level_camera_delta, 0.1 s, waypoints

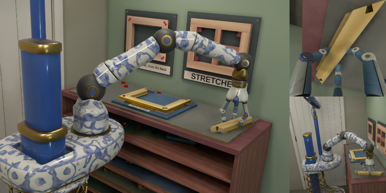R 405 485 1278, 0 100 0, -65 0 76, 50, tips 0 -32 148, 28 18 148, -28 18 147. Base. Camera 519, 2 30 95, 100 -6 0

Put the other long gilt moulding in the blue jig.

R500499500500501500464t500516493i481487490m519487490 B500500500
